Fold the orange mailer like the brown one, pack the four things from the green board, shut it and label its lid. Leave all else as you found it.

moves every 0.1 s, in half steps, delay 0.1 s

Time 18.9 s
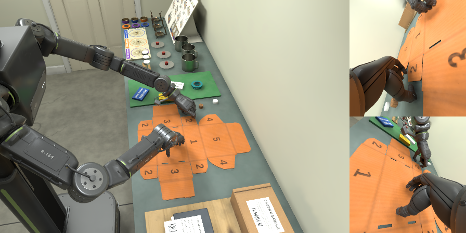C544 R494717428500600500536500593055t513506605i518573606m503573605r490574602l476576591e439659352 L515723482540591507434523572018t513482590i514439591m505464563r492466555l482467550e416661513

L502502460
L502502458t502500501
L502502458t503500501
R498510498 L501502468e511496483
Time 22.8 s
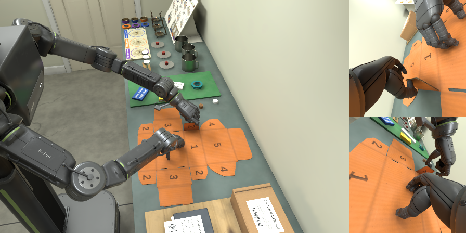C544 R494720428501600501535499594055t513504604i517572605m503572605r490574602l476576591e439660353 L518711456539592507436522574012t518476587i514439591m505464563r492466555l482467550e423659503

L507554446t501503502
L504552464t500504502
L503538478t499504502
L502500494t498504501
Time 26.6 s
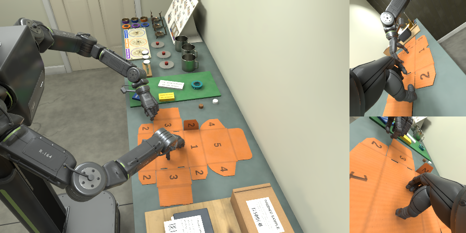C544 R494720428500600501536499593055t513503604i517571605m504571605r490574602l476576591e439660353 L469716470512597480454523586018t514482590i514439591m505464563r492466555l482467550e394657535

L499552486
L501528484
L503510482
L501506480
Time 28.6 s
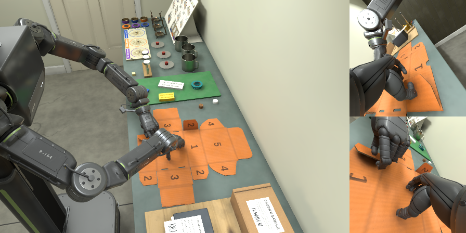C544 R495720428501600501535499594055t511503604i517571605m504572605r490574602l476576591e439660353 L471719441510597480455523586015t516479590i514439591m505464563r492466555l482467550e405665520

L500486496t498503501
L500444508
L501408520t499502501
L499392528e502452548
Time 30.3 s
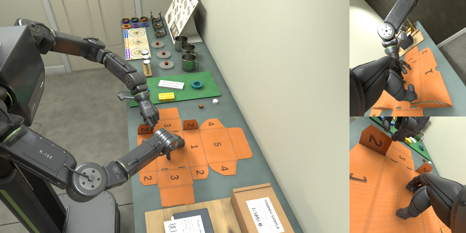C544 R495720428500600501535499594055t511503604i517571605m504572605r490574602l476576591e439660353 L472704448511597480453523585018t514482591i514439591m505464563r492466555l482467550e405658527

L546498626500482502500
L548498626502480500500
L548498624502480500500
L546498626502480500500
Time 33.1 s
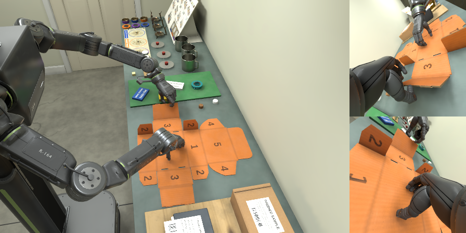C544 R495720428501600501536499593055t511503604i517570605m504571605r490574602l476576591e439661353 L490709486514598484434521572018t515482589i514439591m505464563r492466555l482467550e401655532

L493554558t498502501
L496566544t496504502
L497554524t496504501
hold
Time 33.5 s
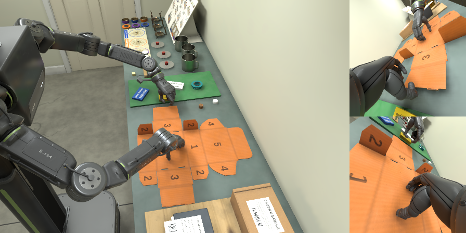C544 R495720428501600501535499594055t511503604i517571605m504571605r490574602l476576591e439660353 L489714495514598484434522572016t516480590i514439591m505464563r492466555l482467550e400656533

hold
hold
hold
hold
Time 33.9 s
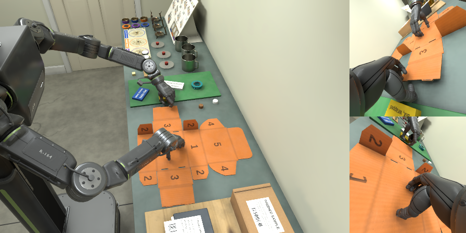C544 R495720428501600501535499594055t511503604i517571605m504571605r490574602l476576591e439660353 L488718496515598484433522571018t514482590i514439591m505464563r492466555l482467550e399658531

L502520496
L502536494
L501538486
L501526482
L503514476
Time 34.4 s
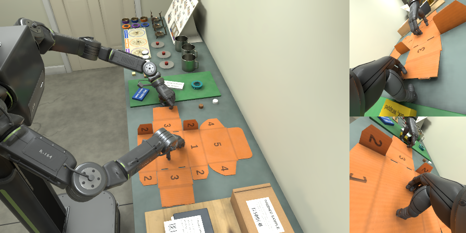C544 R495720428501600501535499594055t511503604i517571605m504571605r490574602l476576591e439660353 L488722495514598484433522571018t514482590i514439591m505464563r492466555l482467550e400660529

L503504474
L505494474t500500501
L505480476
L505466476500500500500
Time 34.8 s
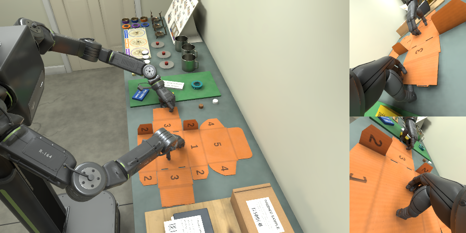C544 R495720428501600501535499594055t511503604i517570605m504571605r490574602l476576591e439660353 L488723492514598484433521571019t512483590i514439591m505464563r492466555l482467550e401661528

L505454476t501500500
L503448470
L504444464
L506440452
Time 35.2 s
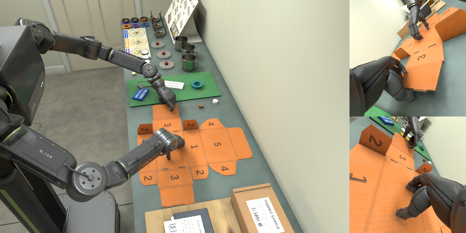C544 R495720428501600501535499594055t511503604i517570605m504571605r490574602l476576591e439660353 L489717488514598485433521571019t513483591i514439591m505464563r492466555l482467550e401658530

L507438444
L509434434t501499500e524472505
L511434427
L510438421t501498499r500500501
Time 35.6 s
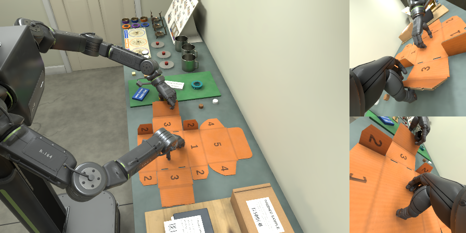C544 R495720428501600501535499594055t511503604i517570605m504571605r490574602l476576591e439660353 L490708481515598485433521572020t513484591i514439591m505464563r492466555l482467550e403655532

L512444413
L513454399t505495498
L517466387t507493497
L520484373t510490496
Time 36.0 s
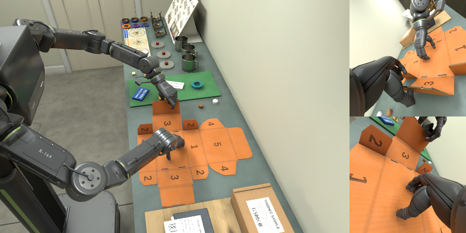C544 R494720428501600501535499593055t511503604i516570605m503571605r490574602l476576591e439661353 L491698469515598486434521572025t507489593i514439591m505464563r492465557l482467550e408651530

L520502371t512487495r500502500
L516506405t511487494r500502499
L506496456r500501499
L499476518t502497497r500500499
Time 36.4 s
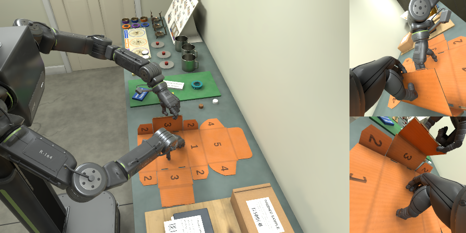C544 R495720428500600501535499594055t511503604i517571605m504572605r490574602l476576591e439661353 L494696451514598485434520572015t517479588i514439591m505463563r492466557l482467550e416654521

L493456562t500499499
L490436589t497504503
L490428591t496506504
L491444568t495506504
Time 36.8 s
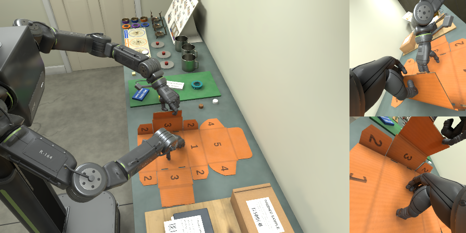C544 R495720428500600501535499594055t511503604i517571605m504572605r490574602l476576591e439661353 L493690456515598484433521571013t518477587i514439591m505464563r492466556l482467550e414651525

L496466538
L499486516t499501501
hold
hold
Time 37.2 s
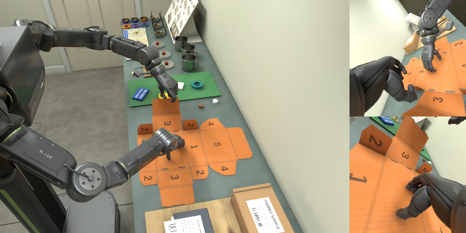C544 R495720428501600501535499594055t511503604i517571605m504571605r490574602l476576591e439661353 L492683465515598484433521571018t513482590i514439591m505464563r492466556l482467550e411647531

hold
R496512498
R494498498
R494478494e503486484
R493456488498502500500e507476474
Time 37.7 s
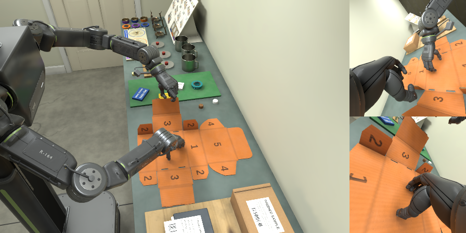C544 R495720428500600501535499594055t511504604i517571605m504572605r490574602l476576591e439661353 L492683465514598484433521571018t514482591i514439591m505464563r492466556l482467550e410647531

R495430476t501500500i500501500m500501500
R497418468i500501500
R499436472
hold
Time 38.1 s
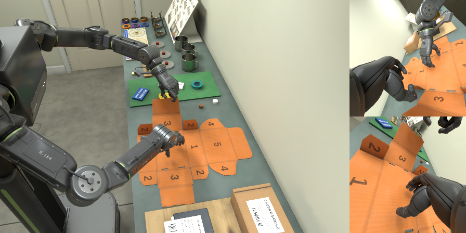C544 R494712425501600500536500593054t513506604i517573605m504573605r490574602l476576591e439657347 L492683465514598484433521571018t514482591i514439591m505464563r492466556l482467550e410647531

hold
hold
R498498498
hold
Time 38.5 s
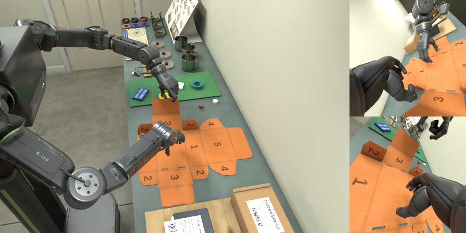C544 R495707423500600500536500593055t513506604i517573605m504573605r490574602l476576591e440655345 L492683465514598484433521571018t514482591i514439591m505464563r492466556l482467550e410647531

hold
L498498498
R498500500
L500500498
hold
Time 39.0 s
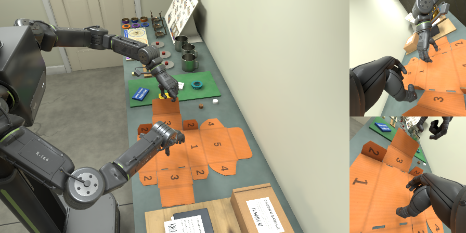C544 R494707423500600500536500593055t513506604i517573605m504573605r490574602l476576591e439655345 L492683465514598484433521571018t514482591i514439591m505464563r492466556l482467550e410647531

hold
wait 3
L494496498
hold
hold
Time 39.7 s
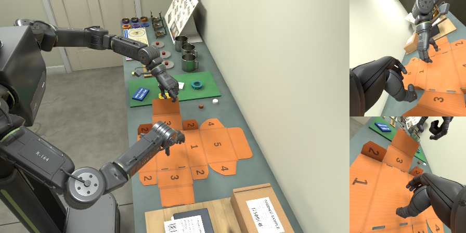C544 R494707423500600500536500593055t513506604i517573605m504573605r490574602l476576591e440655345 L492683465514598484433521571018t514482591i514439591m505464563r492466556l482467550e410647531

hold
L498498498
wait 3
Rt500497501i499504501m500492498r500497500l500499500
Rt500492501i498510501m500478488r500483494l502488502
Rt500487500i496513499m501466469r501465478l505467494
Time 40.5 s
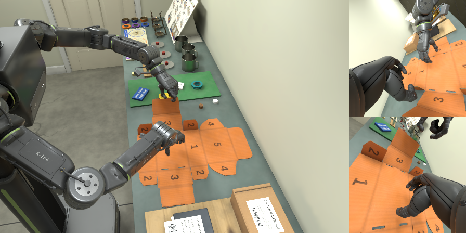C544 R494707423500600500536500593055t513505604i517574605m504571605r490573602l477575591e440655345 L492683464514598484433521571018t514482591i514439591m505464563r492466556l482467550e410647531

Rt500487498i496511497m502473463r502466462l506458474
Rm501486474r502478463l503471461
Rt500496499r501493478l501490466
Ri500503499m500499495r500499492
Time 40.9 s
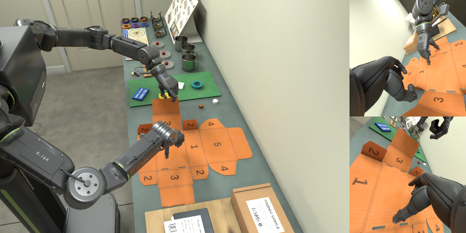C544 R494707423500600500536500593058t513491604i513586605m505537568r491535567l482532568e440655345 L492683464514598484433521571018t514482591i514439591m505464563r492466556l482467550e410647531

Rm500500496r500500495l501500495
Rl500501498
Rl500500499 Li500500501
Lt500503505i499495507m500500507r500500502
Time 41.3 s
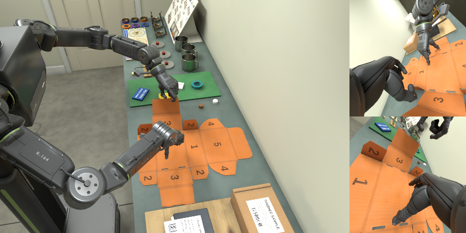C544 R494707423500600500536500593060t512489603i513587604m505536563r492533557l482532551e440655345 L492683464514598484433521571018t514482591i514439591m505464563r492466556l482467550e410647531

Lt500512512i500485513m499493523r500502515l501503507
Lt502523512i502477511m498471538r498485538l500495528
Lt501525507i504479505m498452534r497452544l496470540
Lt499516502i504490501m499460520r498448531l492446528
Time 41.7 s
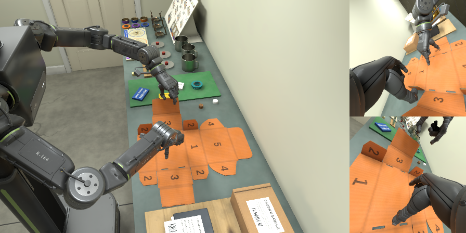C544 R494707423500600500536500593060t512489603i513588604m505536563r492533556l482532551e440655345 L492683464514598484433521571040t514493602i514423604m504457586r492468573l483470560e410647531

Lt498507500i503496499m500472504r500458509l494451508
Lt498502500m500487500l498472495
Lr500492498l500490495
Li500497499
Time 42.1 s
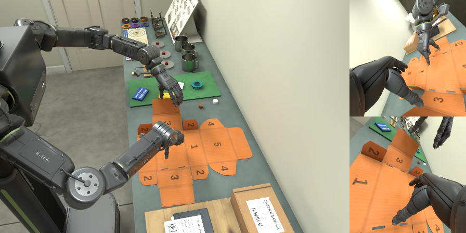C544 R494707423500600500536500593060t512489603i513588604m505536563r492533556l482532551e440655345 L492683464514598484433521571080t513510604i518414605m503413606r490413604l476416588e410647531

R502498496t500501500i500499500 Lt500501500l500498499
R512498489502502494500t500507502i500493502m500500499r500501499l500501499
R521498481502502490500t500503501i500497501m501500500r500501500 L498500494t500498500i500501500m500503499r500502500l500499500
R527500477501504488500t500503501 L497506484504502502500t500498501
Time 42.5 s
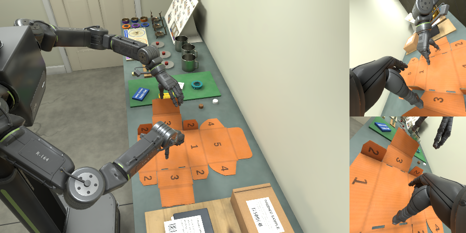C544 R495707423501600500536500593056t513491604i513584606m505536562r492533555l482532550e440655345 L492683464514598484433521571080t513511603i518412605m503410606r489410602l477413586e410647531

R531498473501504486500t500503500i500500499l501500500 L497512472506506506500t500496502i500503501m500504500r500504500l500503502
R533498472501506486500t500508502i500495501m500500499r500500499 L496514466508508508500t500493502i500501500m500501500l500502501
R533498472503506486500t500501500i500501500m499500500r500499500 L498516462508508508500t499500500i500497499m500502500r500500499l500499499
R531500473503506486500t500502498i500498497 L498516462508508506500t499498500i500501499m500504500r500503500l500502501
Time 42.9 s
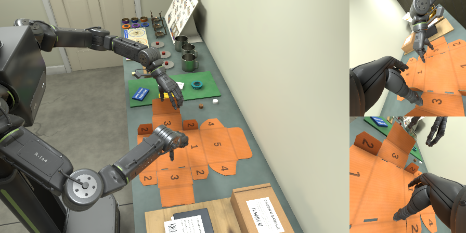C544 R500707419507600501538497592049t513496605i513581606m506536562r492534555l482533550e439654343 L492684461512598486435518573078t513506605i518417606m503414605r489414602l476415587e412647529

R531500473503506486500i500499496 L498516462510508506500t500496500i500499499m500505500r500505500l500503501
R531498475501506486500t500503496i500498496 L496516460510508506500m500505500
R531498473501506486500t500504494i500497494 L496518460510506508500i500502498m500505500r500505500l500503501
R533498472501506486500t500504494i500496494 L496520460508506508500t500497499i500502498m500504500r500504500
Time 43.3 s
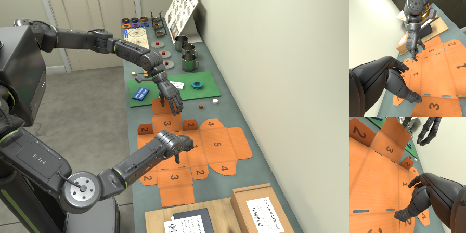C544 R505707415515599502541492591045t513499603i513578603m505536562r492533556l482533550e438655342 L492687456508599491437512577070t513502605i517420607m503419605r490418602l477421590e417648524

R533498472501504486500t500504494i500496494 L498524460508508508500t500492500i500498499
R533498474501504486500t500505494i500496495 L498530460508508508500t500500499i500495499r500501500l499500500
R531498475501504486500t500509499i500492500m500500499r500501499l500500499 L498546460508508506500t500497500i500503500m500505500r500504500l499501500
R531498475501506486500t500501499i500499499m501500500r500501500l500500501 L498568460508506506500t500498500i500504500r500504500
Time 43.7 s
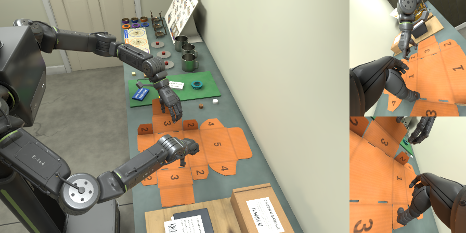C544 R511707411522598502542488590037t513505596i513573596m505536562r492533556l482533550e437655341 L492691450503600495440506580063t513496605i517419606m503423605r490422602l478424591e421649519

R531498475501506486500t500503496i500497496l500500501 L498592464506506504500i500504500
R533498474503506486500t500501495i500499495m500500501l500500501 L499612470i500504500m500501500
R533500474503506486500i500498497 L497610480502502502500
R533500474501506486500t500504499i500497500 L498578490t500497500i501500500m500501500
